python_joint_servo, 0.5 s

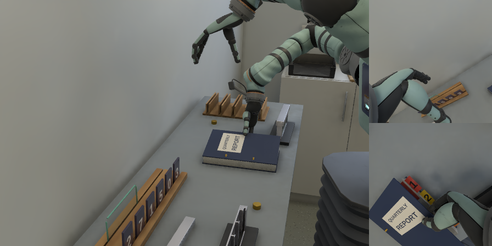R joints 24 96 -40 125 120 -52 146, 374 -276 49, 24 89 -39, -13 -37 -92, 2, tips 12 30 104, 18 45 106, 3 45 105. L joints 131 38 -84 92 120 -100 114, 484 -40 343, 0 0 -100, -100 0 0, 81, tips 13 10 103, 18 -89 104, 3 -90 105. Torso joints 239. Base. Camera 535 1004 571, 2 -93 -35, -100 -3 1
right.servo_j([0.424, 1.684, -0.693, 2.173, 2.096, -0.906, 2.541])
right.gripper.move(0.002)
right.move_thumb(0.012, 0.030, 0.104)
right.move_index(0.018, 0.045, 0.106)
right.move_middle(0.003, 0.045, 0.105)
left.servo_j([2.287, 0.671, -1.469, 1.614, 2.100, -1.740, 1.983])
left.gripper.move(0.081)
left.move_thumb(0.013, 0.010, 0.103)
left.move_index(0.018, -0.089, 0.104)
left.move_middle(0.003, -0.090, 0.105)
torso.move(0.239)
base.move(0.000, 0.000, 0.000)

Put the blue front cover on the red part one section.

right.servo_j([0.401, 1.760, -0.687, 2.153, 2.157, -0.915, 2.472])
right.gripper.move(0.044)
right.move_thumb(0.012, 0.012, 0.105)
right.move_index(0.017, 0.069, 0.104)
right.move_middle(0.003, 0.067, 0.105)
